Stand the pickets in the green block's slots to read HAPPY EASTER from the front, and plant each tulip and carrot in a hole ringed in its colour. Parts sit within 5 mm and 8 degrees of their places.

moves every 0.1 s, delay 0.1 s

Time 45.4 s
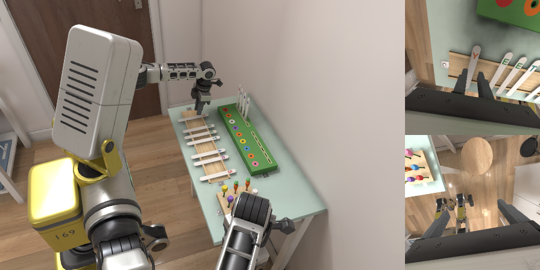C547 R526677317500600500536500407110e496626252 L500728505483598494530500404023e441665485

hold
hold
L500508501501500500505
L500516501
L499518501
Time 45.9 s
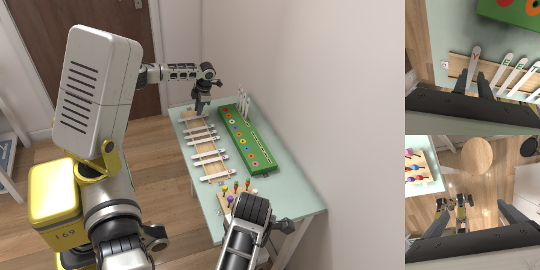C547 R526677317500600500536500407110e496626252 L500730505483598495530500404028e441666485

L500515501
L500509500
L500505500
hold
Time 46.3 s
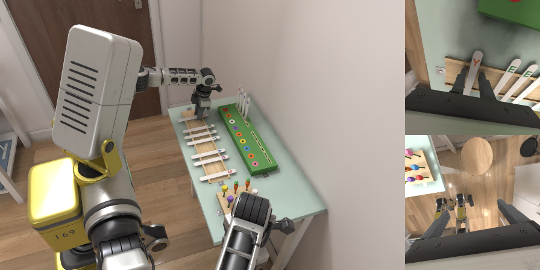C547 R526677317500600500536500407110e496626252 L500737505483598495530501404028e442669484

L500500500
hold
hold
L500500500500500500472
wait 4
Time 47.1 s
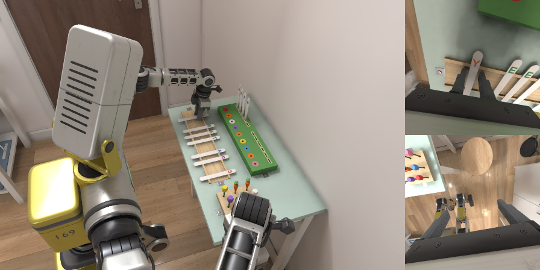C547 R526677317500600500536500407110e496626252 L499737505483598495530501404028e442669484

hold
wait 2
L502490499500500497500
L506479497501500494500
L513470493504500487500
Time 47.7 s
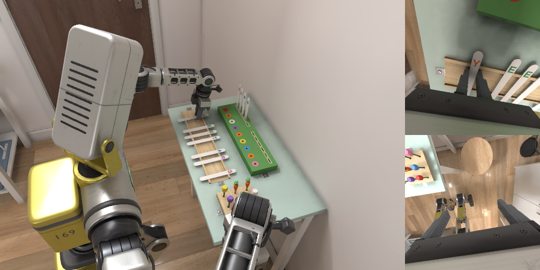C547 R526677317500600500536500407110e496626252 L500735505484599495530500404017e441668484

L520466490506500481500
L526465486507500478500e473487505
L529468483507500476500
L533472481507500475500
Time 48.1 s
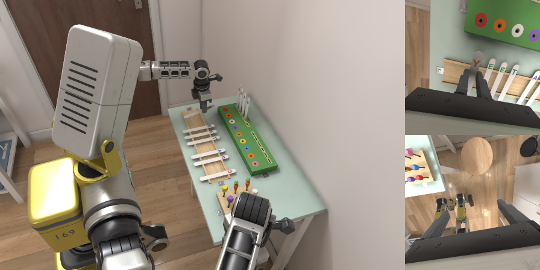C547 R526676317500600500536500407110e496626252 L508721500510599504530501404017e431663487

L536475480507500476500
L539479480507500476500
L540481481507500475500
L540484484507500475500
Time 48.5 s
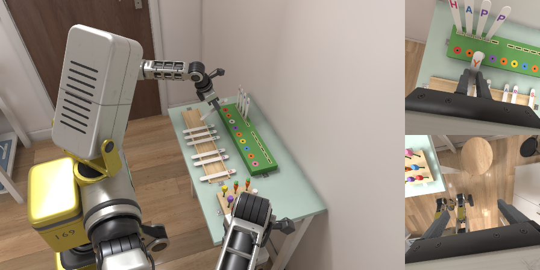C547 R526677317500600500536500407110e496626252 L526708491550585516530500405017e426663487

L539486487508500475500
L536489490508500475500
L534491494507500475500
L532494498507500476500
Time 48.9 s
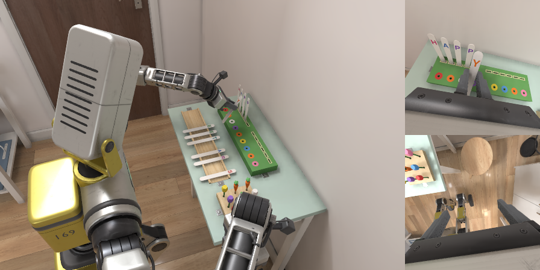C547 R526677317500600500536500407110e496626252 L543702485578558524530499405017e430668487

L530497500508500477500
L524502502507500479500e509527493
L517506504505500482500e507527492
L510509506504500488500
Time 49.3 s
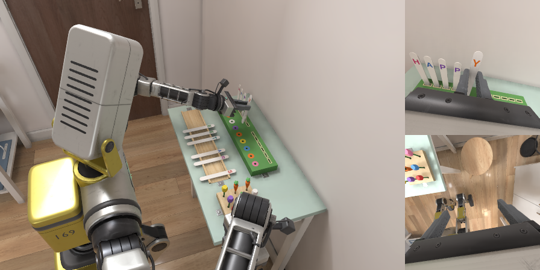C547 R526677317500600500536500407110e496626252 L554702485591531527529499404017e433676485

L505510505503500493500
L502505503
hold
L500500501
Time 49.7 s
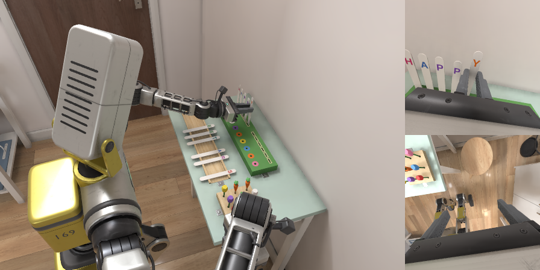C547 R526676317500600500536500407110e496626252 L557705486594518528529499404017e434684482

hold
hold
L500502501
L499504501
L499505501
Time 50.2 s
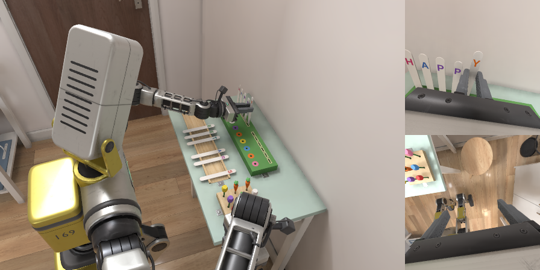C547 R526677317500600500536500407110e496626252 L557706487594518528529499404017e434684482

L500505500
L500505500
L500507500
L501507500
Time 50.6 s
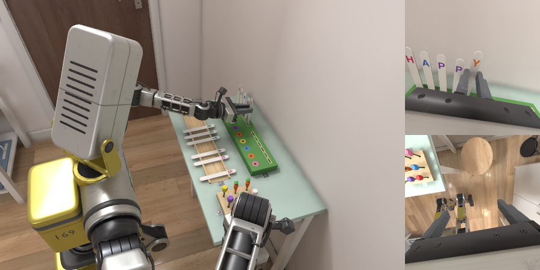C547 R526676317500600500536500407110e496626252 L556707487594518528529499404017e434685482

L500506500
L500506500
L500505500
L500505500
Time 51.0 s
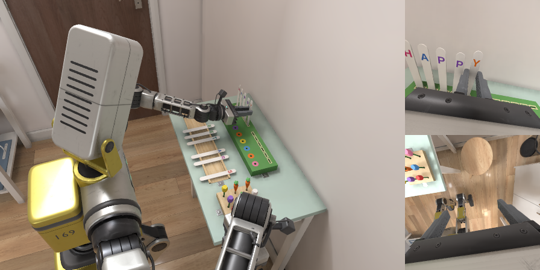C547 R526677317500600500536500407110e496626252 L556710487594518528529500404017e434687481

L500506499
L500504499
L500503500
hold
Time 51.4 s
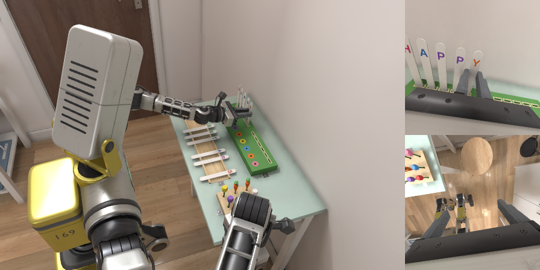C547 R526677317500600500536500407110e496626252 L556712487594518529529500404017e434689480

hold
hold
L500500500500500500510
L500500500500500500506
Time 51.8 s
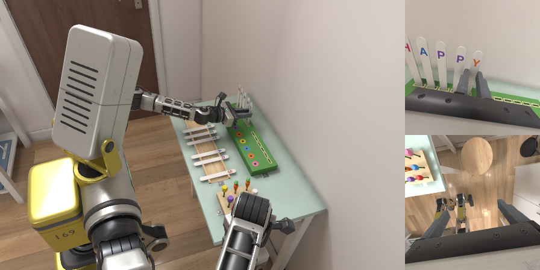C547 R526677317500600500536500407110e496626252 L556713487594518528529500404017e434689480

hold
hold
L494499498499500502500
L483499495498500506500
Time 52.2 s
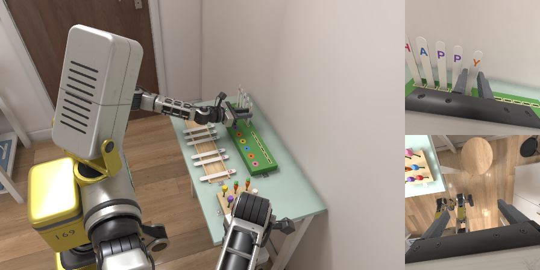C547 R526677317500600500536500407110e496626252 L556713487594519528529499404023e434689480

L475500493497499512500
L471502493495499518500
L471504494493500522500
L473505495492500524500
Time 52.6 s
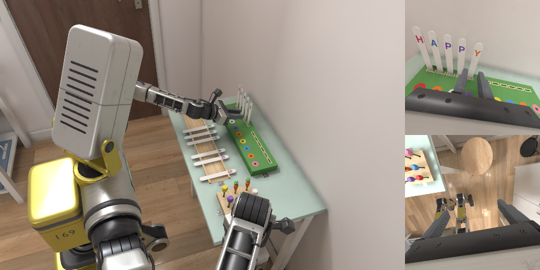C547 R526677317500600500536500407110e496626252 L545713484588539528530500405023e428679484

L475506495492500524500
L476506495492501524500
L477506495492501524500e505483502
L477505495493500524500
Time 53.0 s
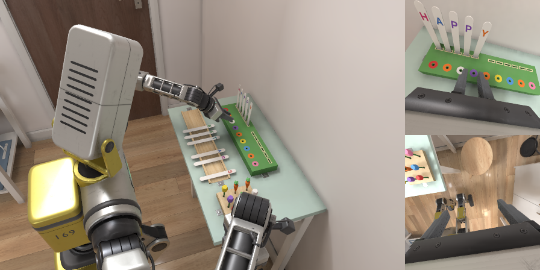C547 R526677317500600500536500407110e496626252 L534716482568571520530499404023e426669487

L476505495493500524500
L476506495492500524500
L477507496492500524500
L477508496492500524500
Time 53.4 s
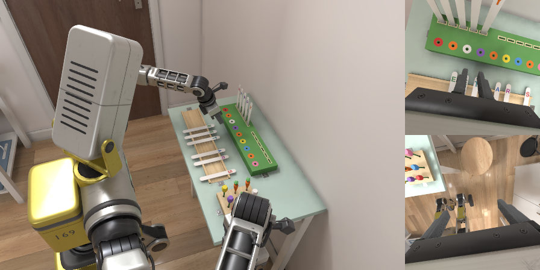C547 R526676317500600500536500407110e496626252 L523718480538592511530500404023e431664487

L477509495492500524500
L477511496493500523500
L480513497494500521500
L484515497495500518500
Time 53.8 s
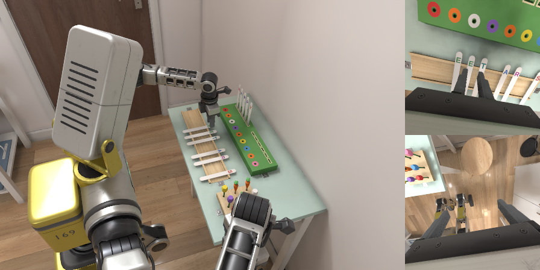C547 R526677317500600500536500407110e496626252 L513723478503600500529499404023e439664485

L488514498496500514500
L492512499498500509500
L495508499499500505500
L498504500
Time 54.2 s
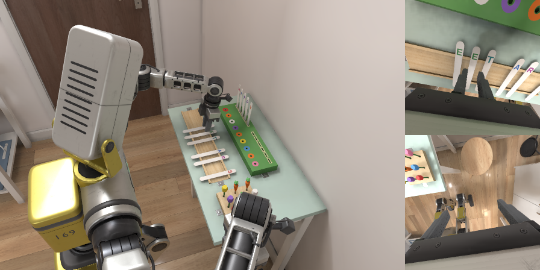C547 R526677317500600500536500407110e496626252 L509728477485599495529500404023e445666483

hold
hold
hold
L500508500500500500505
L500515501e502502499
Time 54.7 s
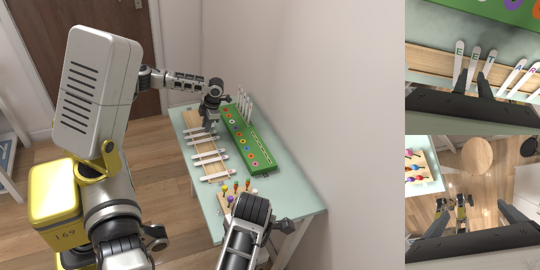C547 R526677317500600500536500407110e496626252 L508729478484599495529500404023e445667483

L500517501
L500515500
L500511499
hold
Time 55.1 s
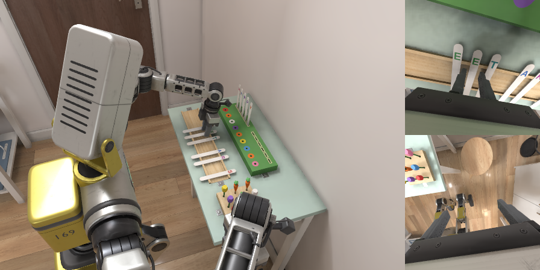C547 R526677317500600500536500407110e496626252 L508736478484598495529500404028e446668483

L500501500
hold
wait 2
L500500500500500500472
hold
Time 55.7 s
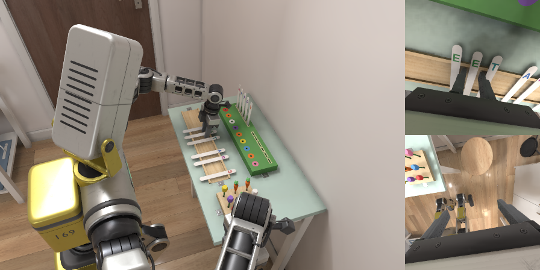C547 R526677317500600500536500407110e496626252 L508737478484599495529500404027e446669483

hold
hold
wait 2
L502490499501500498500
L506479499502500494500
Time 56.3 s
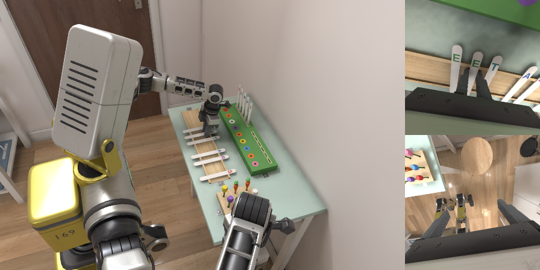C547 R526677317500600500536500407110e496626252 L508737478484599495529500404017e446669483

L512470498504500487500
L518466496505500481500
L523466495506500478500
L527468494507500476500
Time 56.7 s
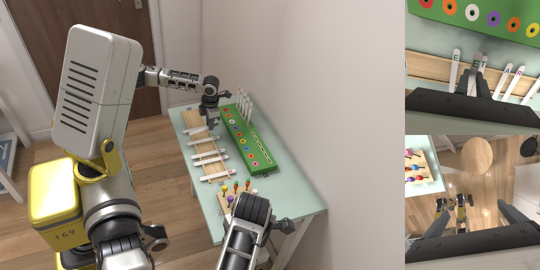C547 R526677317500600500536500407110e496626252 L516721476511599503529500404017e439664485

L530472492508500476500
L532475492508499476500e493494502
L535478493507499475500e496497501
L536481493507500475500
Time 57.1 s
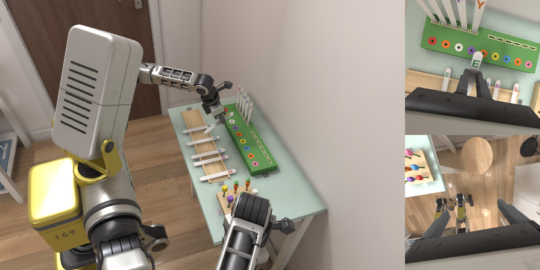C547 R526677317500600500536500407110e496626252 L528711473542590513530500405017e436662486

L536484494508501475500
L535486496508500475500
L534488499507500475500
L532491501508500476500
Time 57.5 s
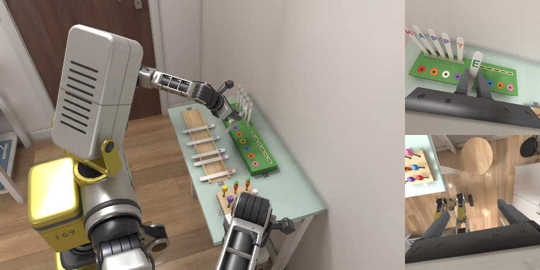C547 R526677317500600500536500407110e496626252 L546703471575562523530499405017e437666485

L530494502508500476500
L528498503507500476500
L524502504507500479500
L518506504506500483500
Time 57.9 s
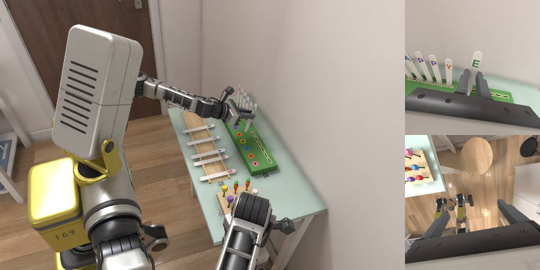C547 R526677317500600500536500407110e496626252 L557702471590534527529499404017e440674484

L511509503504499488500
L505510501502499493500
L502506501501500497500e502504498
L501502501501500499500
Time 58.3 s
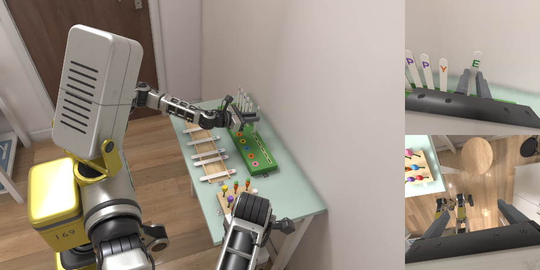C547 R526677317500600500536500407110e496626252 L561705472594518529529499404017e442684480

hold
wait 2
L500501500
L499503500
L499505500
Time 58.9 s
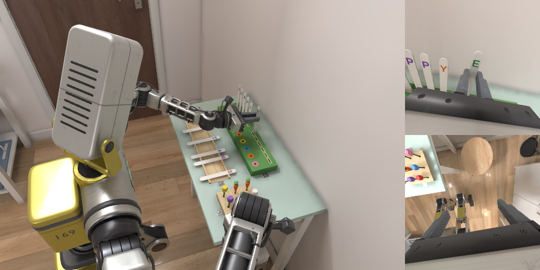C547 R526677317500600500536500407110e496626252 L561706472594517529530499404017e442684480

L500505500
L500506500
L500508500
L501507500
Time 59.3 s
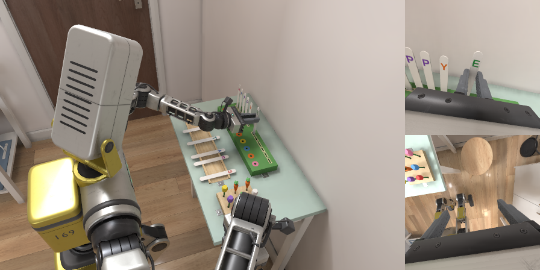C547 R526676317500600500536500407110e496626252 L561707472594517529530499405017e442685480

L500505500
L500506500
L500506500
L500505500
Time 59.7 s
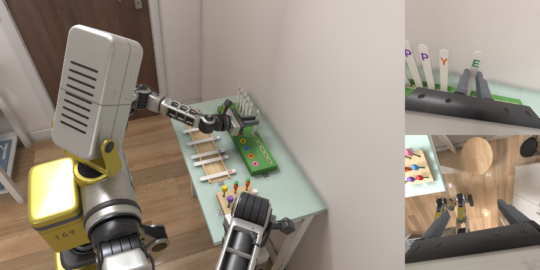C547 R526677317500600500536500407110e496626252 L561710472594517529530500404017e442687479

L500505500
L500504500
L500503500
hold
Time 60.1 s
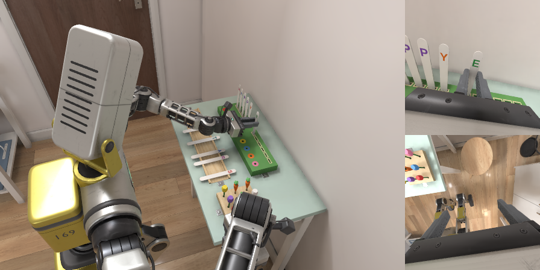C547 R526677317500600500536500407110e496626252 L561713472594517529530500404017e442688478

hold
hold
L500500500500500500510
L500500500500500500506
hold
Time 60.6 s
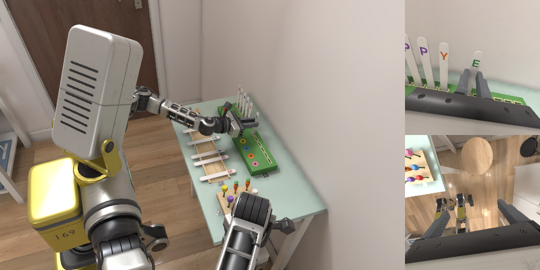C547 R526677317500600500536500407110e496626252 L561713472594517529530500405024e442688478

hold
L494500498499500503500
L483500494498500507500
L475500491496500512500
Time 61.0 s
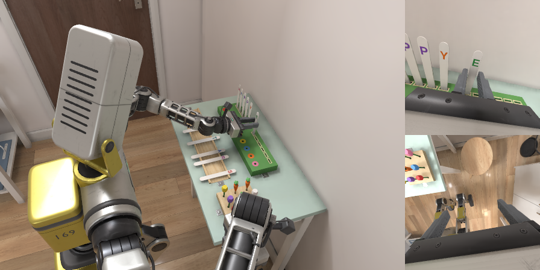C547 R526677317500600500536500407110e496626252 L560713472594519529530499404023e442687479

L472502489494500518500
L473504489493500522500
L475505489493500524500e501472507
L477505489493500524500
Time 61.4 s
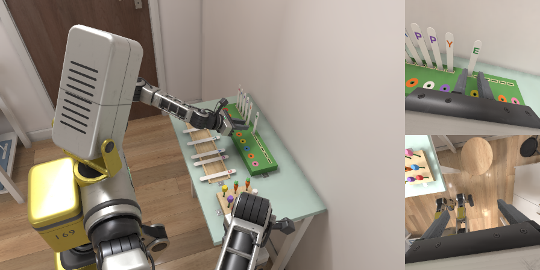C547 R526677317500600500536500407110e496626252 L549714468586544527530499405023e437678483

L478505489493500524500
L478506488492501524500
L478505487492501524500
L478505487492500524500
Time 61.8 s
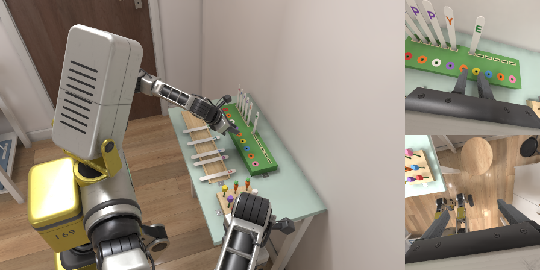C547 R526677317500600500536500407110e496626252 L538716463564574520530500404023e439669485

L479506488492500525500
L479507488492500525500
L478508488493500524500e519494494
L478509487493500523500e517496494
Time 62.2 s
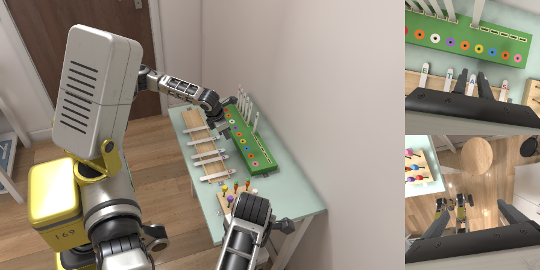C547 R526677317500600500536500407110e496626252 L529719457533594510529500404023e446666483

L479510488493500523500e519500492
L482513490493500521500
L485515491494500518500
L489515493496500514500
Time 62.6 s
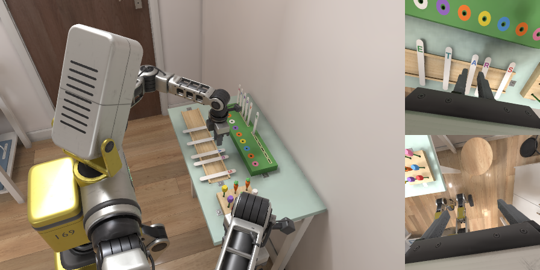C547 R526676317500600500536500407110e496626252 L519724452496600498529499404023e455667479

L493512496498500509500
L496508499499500505500
L498504499
hold
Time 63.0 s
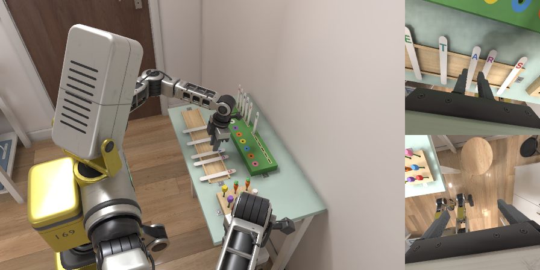C547 R526677317500600500536500407110e496626252 L516729450483598495529500404023e458669477

hold
hold
L500508501500499500505
L500516501
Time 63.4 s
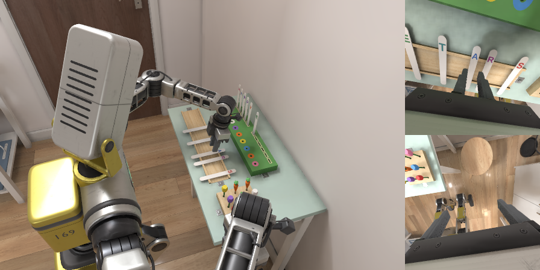C547 R526677317500600500536500407110e496626252 L516730450483598495530500404024e458669477

L500517501500500500500
L500515500
L500510500
L500504500
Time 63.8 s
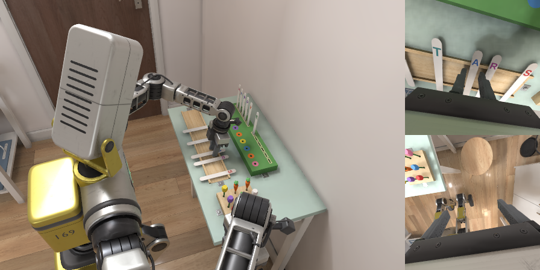C547 R526677317500600500536500407110e496626252 L516736450483598495530500404028e458672477

L500501500
hold
hold
L500500500500500500472
hold
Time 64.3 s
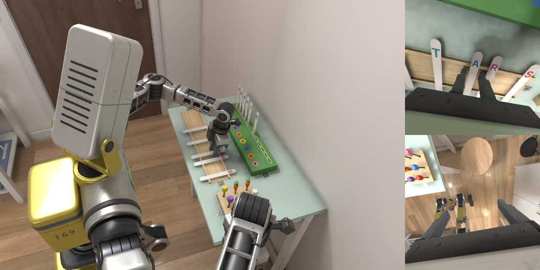C547 R526677317500600500536500407110e496626252 L516737450483598495530500404027e458672477

hold
hold
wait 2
L502490500501500497500
L505479501502500494500
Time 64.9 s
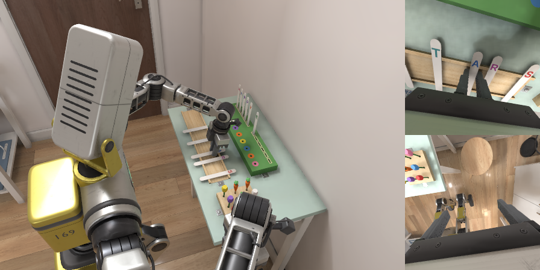C547 R526677317500600500536500407110e496626252 L517735450485599495530500404017e457671477

L510470503504500488500
L516466504505500481500e486482510
L520466504506500477500
L522468505507500476500
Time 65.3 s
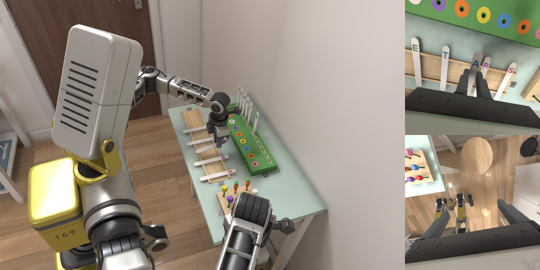C547 R526677317500600500536500407110e496626252 L522723452506600502530500404017e453666480

L526471506508500476500
L528475507508500476500
L531478507507500476500
L532481508507500475500
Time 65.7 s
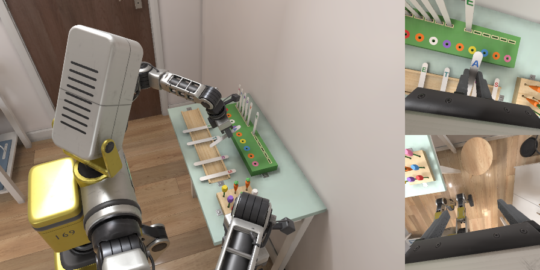C547 R526676317500600500536500407110e496626252 L535709455546588514529500404017e447664483

L532484508508500475500
L531486508508500475500
L531488508507500475500
L530491509507500475500
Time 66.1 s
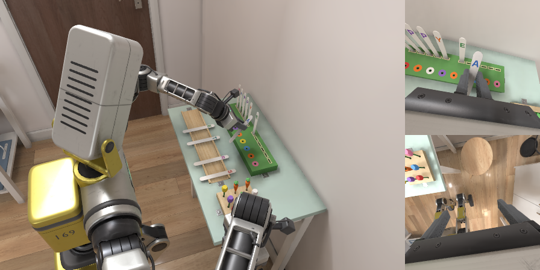C547 R526677317500600500536500407110e496626252 L547703458572566522529500404017e446666483

L529494509508500476500e503516496
L527498509508500476500
L522503509507500479500
L516507508505500483500
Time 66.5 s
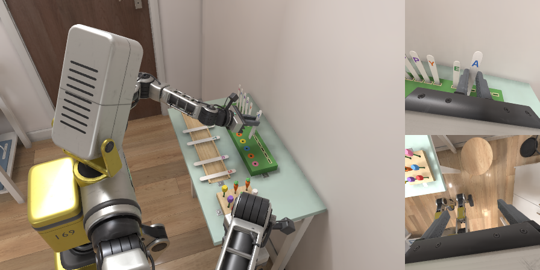C547 R526677317500600500536500407110e496626252 L561702462591530527529500404017e447677481

L510509507504500488500
L505509505502500493500
L501506503501500497500
hold
